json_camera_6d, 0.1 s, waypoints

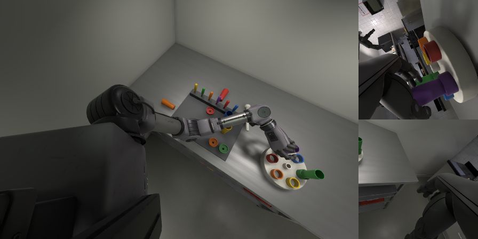R 380 517 197, 0 41 91, 99 -14 6, 96, tips 15 -12 123, 26 105 124, 5 106 125, -16 106 122, -40 102 103. L 506 133 559, 93 36 12, 28 -87 42, 49, tips 15 -15 125, 23 -79 126, 5 -78 125, -11 -41 63, -27 -38 58. Base. Head 81 66. Camera 1530, 0 -41 -91
{"right": {"position": [0.380, 0.517, 0.197], "rotation": [-0.149, -0.904, 0.401, 0.989, -0.136, 0.060], "gripper": 0.096, "thumb": [0.015, -0.012, 0.123], "index": [0.026, 0.105, 0.124], "middle": [0.005, 0.106, 0.125], "ring": [-0.016, 0.106, 0.122], "little": [-0.040, 0.102, 0.103]}, "left": {"position": [0.506, 0.133, 0.559], "rotation": [-0.256, 0.352, 0.900, 0.278, -0.865, 0.417], "gripper": 0.049, "thumb": [0.015, -0.015, 0.125], "index": [0.023, -0.079, 0.126], "middle": [0.005, -0.078, 0.125], "ring": [-0.011, -0.041, 0.063], "little": [-0.027, -0.038, 0.058]}, "base": [0.000, 0.000, 0.000], "head": [1.422, 1.153]}

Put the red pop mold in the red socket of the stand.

{"right": {"position": [0.380, 0.517, 0.197], "rotation": [-0.149, -0.904, 0.401, 0.989, -0.136, 0.060], "gripper": 0.096, "thumb": [0.015, -0.012, 0.123], "index": [0.026, 0.105, 0.124], "middle": [0.005, 0.106, 0.125], "ring": [-0.016, 0.106, 0.122], "little": [-0.040, 0.102, 0.103]}, "left": {"position": [0.497, 0.125, 0.549], "rotation": [-0.256, 0.352, 0.900, 0.279, -0.865, 0.417], "gripper": 0.053, "thumb": [0.015, -0.013, 0.125], "index": [0.023, -0.082, 0.126], "middle": [0.005, -0.081, 0.125], "ring": [-0.012, -0.040, 0.066], "little": [-0.027, -0.038, 0.059]}, "base": [0.000, -0.001, 0.001], "head": [1.422, 1.153]}
